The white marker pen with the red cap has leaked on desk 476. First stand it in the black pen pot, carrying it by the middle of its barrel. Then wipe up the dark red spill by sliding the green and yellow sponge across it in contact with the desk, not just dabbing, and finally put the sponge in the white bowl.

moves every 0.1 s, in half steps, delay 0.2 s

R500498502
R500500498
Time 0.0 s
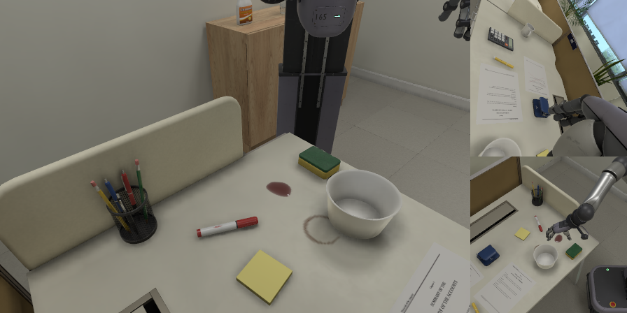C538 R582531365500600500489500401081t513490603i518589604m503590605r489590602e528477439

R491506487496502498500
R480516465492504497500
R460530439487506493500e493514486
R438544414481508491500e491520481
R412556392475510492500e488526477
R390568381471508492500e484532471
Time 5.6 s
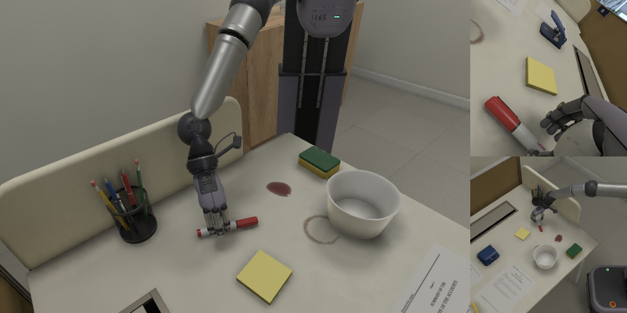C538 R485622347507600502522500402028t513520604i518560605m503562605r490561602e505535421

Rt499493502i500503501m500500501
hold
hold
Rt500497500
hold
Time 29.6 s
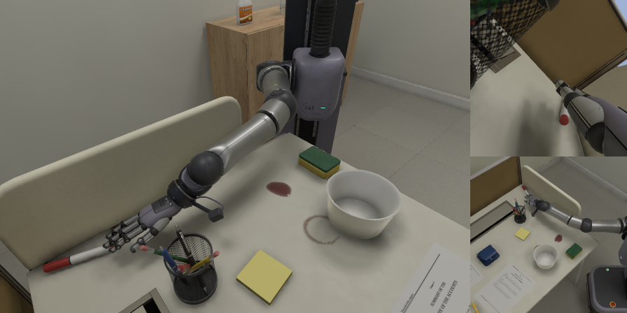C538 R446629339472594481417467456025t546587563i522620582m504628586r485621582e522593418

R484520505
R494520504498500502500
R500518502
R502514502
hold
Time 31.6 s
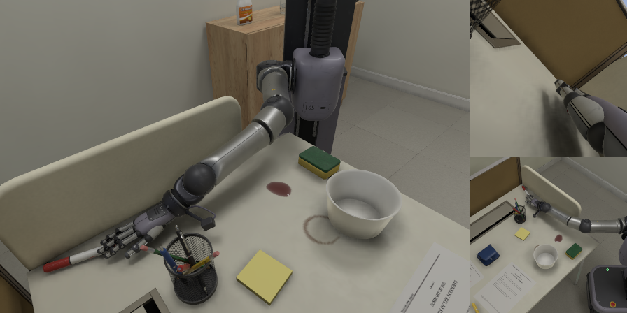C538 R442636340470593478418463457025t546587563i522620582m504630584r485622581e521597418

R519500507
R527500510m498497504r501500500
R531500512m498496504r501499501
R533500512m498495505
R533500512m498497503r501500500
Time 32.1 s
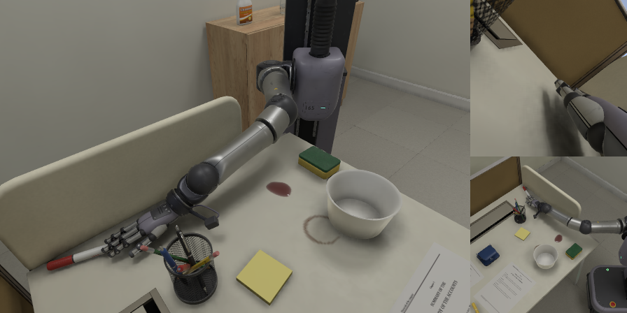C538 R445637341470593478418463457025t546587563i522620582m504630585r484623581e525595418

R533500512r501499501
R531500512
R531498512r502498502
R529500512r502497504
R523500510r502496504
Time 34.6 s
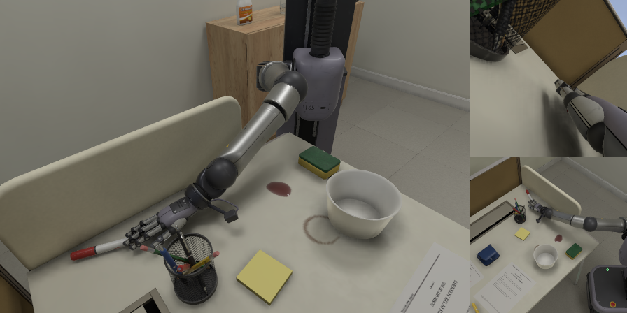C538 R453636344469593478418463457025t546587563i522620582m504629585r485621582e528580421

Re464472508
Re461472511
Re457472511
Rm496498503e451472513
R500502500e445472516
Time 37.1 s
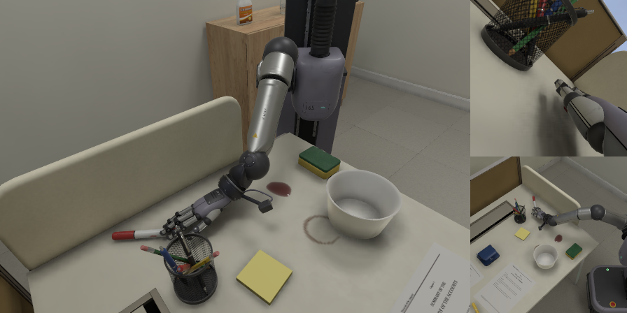C538 R475635349477595480412471462026t546587563i522620582m503631582r486620583e524561430

R572482503498506476500e489476519
R574480503500506474500m497495506e487478517
R574480501500506474500m497495506e487482515
R576482499500506474500m497495506r502500500
R576484497498506474500m497494507
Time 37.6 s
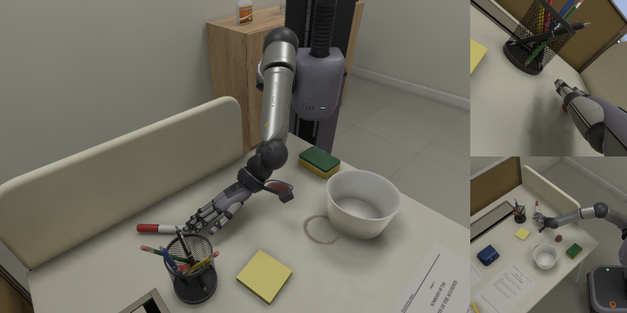C538 R490631349491598480407485466026t546587563i522620582m503630584r486620584e523556433

R574484495498506476500m498494507r502501499
R572486495499506480500r502501499
R570490493499506482500m498495505r502501499
R566492493499506486500m497496504r502501499
R562496494499506490500m497496504r502501499e508506495
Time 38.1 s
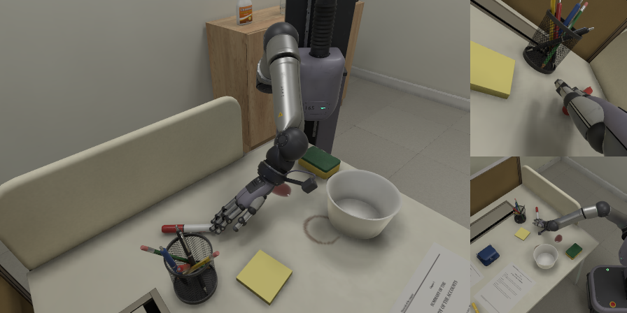C538 R505628348504598479405498470025t546587563i522620582m504628586r485622582e525555434

R556498494m497496504r502501499e508508493
R548500495500504496500
R538500495
R526500498
R516500499500502498500r501498502
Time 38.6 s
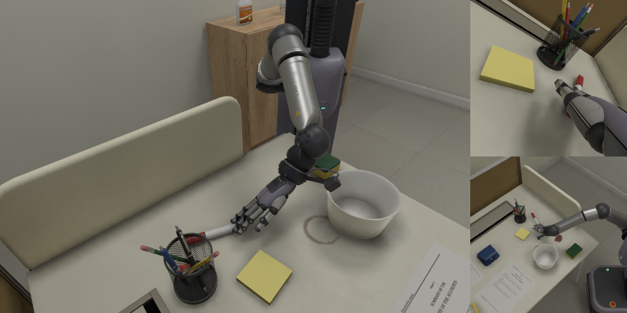C538 R515627347508597478404502473023t546587563i522620582m503625589r486625578e527556433

Rm498500500r501497503
hold
Rm498501499r500495504
Rm498501499r500496504
R500498502m499502498r500495505
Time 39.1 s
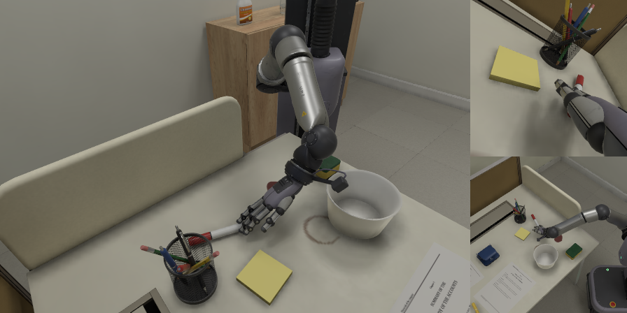C538 R517627347508597478403502474023t546587563i522620582m503625590r486625577e528557433

R500492502r500495506e498492500
R500480502m499502498e498480500
R500464500m499502498r501495506e498464498
R502448500m500502497r501495505e498450500
R500434500m501501498r500499502e498442500
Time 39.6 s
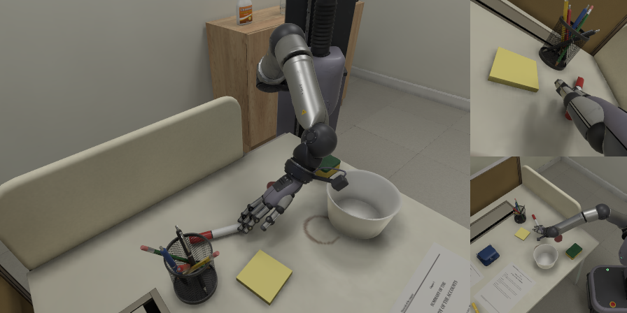C538 R517625347508597478403502474024t546587563i522620582m502628587r486620583e528554433

R500430502r499501500e498440502
R500436502r499502499e500442502
R502440502r500503497e500444500
R502444502e500444500
R502442502e500444500
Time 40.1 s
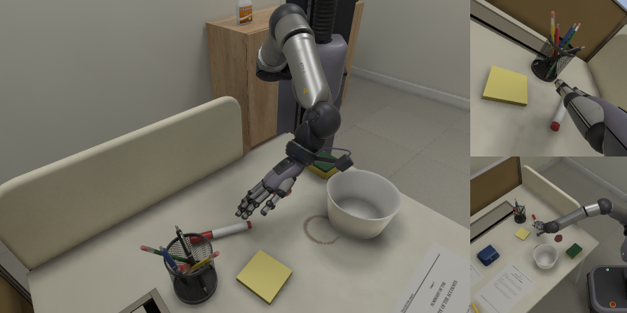C538 R517613347508597478403503474025t546587563i522620582m503629585r485620584e528543434

R500442502e500444500
R500444502e500446500
R500444500e500446500
R502444500e500446498
R502442500e500444498
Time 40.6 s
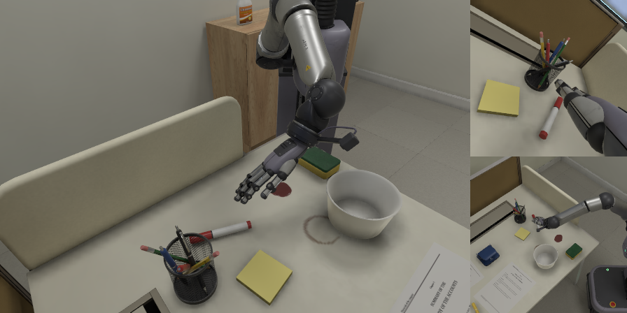C538 R517602347508597478403503474025t546587563i522620582m503629585r486622582e528531434

R502440502e500442500
R500442502e500442500
R500442502e500442500
R500448502e500444498
R502460502e502452496
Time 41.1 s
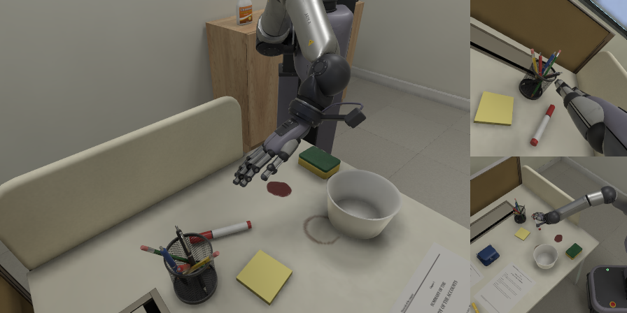C538 R517590347508597478403503474025t546587563i522620582m503629585r486622582e528520434

R502474502
hold
hold
hold
hold
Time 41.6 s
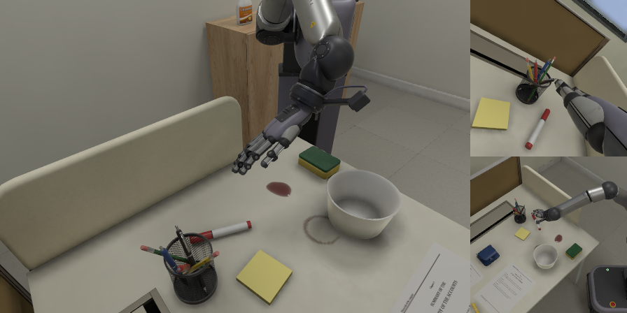C538 R517585347508597478403503474025t546587563i522620582m503629585r486622582e528514433

Rt505497501i500498502m501499501
Rt518480512i498490510m500493507r500497503
Rt516455528i497482516m500482514r502489510
Rt494432538i496475518m500472516r503481515
Rt456423531i497482512m500470513r503476515
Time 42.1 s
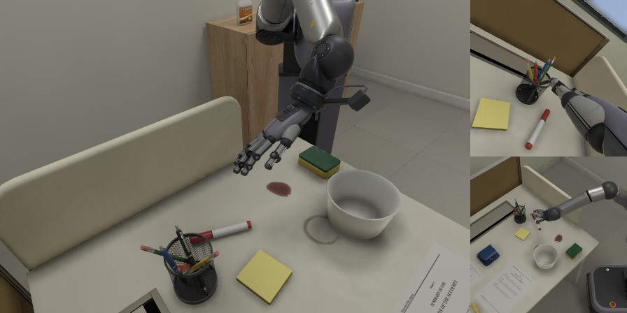C538 R517585347508597478403503474034t562570574i521611591m503621592r486618586e528514433

Rt454446517i498486508
Rt468466502m500489503r501487506
Rt488485497
Rt492493498m500498500
Rt494502500i500497501m500497499r500497500
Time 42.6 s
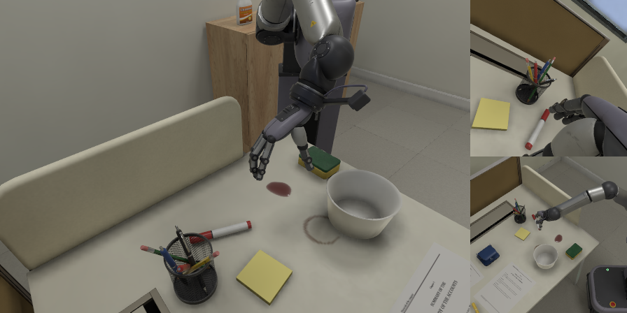C538 R517585347508597478403503474081t519494605i518590604m503591606r489593601e528514433

R498500502500496502500t496511501i500486502m500490500r500489500
R492502503500488502500t498513501i500484501m500488500r500488500
R484506501500478502500t499512500m500488500r500488500
R476508502502468504500t500510500i500491500m500488500r500488500
R468512500502462504500t500510500i500496500m500488500r500488500
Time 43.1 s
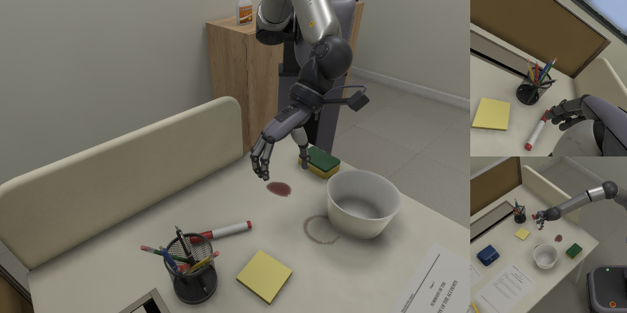C538 R516586347509597479405502469060t513503605i518574605m504578605r489578602e527513434

R464514500502456506500t500505500i500495500m500495500r500495500
R462514501500452504500t500504500i500496500m500495500r500495500
R462514501500450506500t500505500m500498500
R462514503500450506500t500499500i500499500m500499500r500499500
R460516501502450506500t500508499i500494499m500497499r500499500
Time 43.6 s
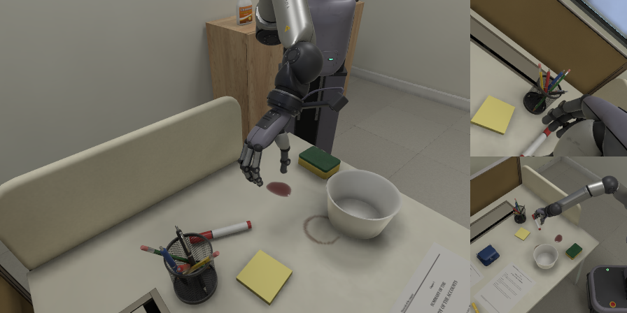C538 R509589347511598483418500443042t513512605i518567606m504567605r489567602e519511435

R460516501502450506500t500499500i500499500m500499500
R460516501502450506500
R462516501502450506500t500497500
R462514501502452504500
R464514500500450504500
